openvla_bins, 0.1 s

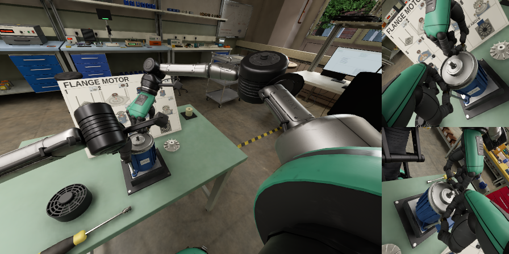R -168 13 484, -7 78 63, -42 55 -72, 0, tips 17 35 106, 19 56 108, 7 44 74, -10 41 65, -21 39 59. L -196 88 391, -9 77 63, 52 58 -63, 0, tips 18 -35 105, 19 -56 108, 6 -43 74, -10 -40 66, -21 -39 59. Base. Head -33 32. Camera 490, 8 -77 -63

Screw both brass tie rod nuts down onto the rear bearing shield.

128 128 129 127 157 152 0 128 129 127 128 128 128 128 128 128 128 128 127 128 128 128 128 127 128 125 156 151 0 128 128 128 128 128 128 128 128 128 128 128 128 129 128 128 128 128 128 128 128
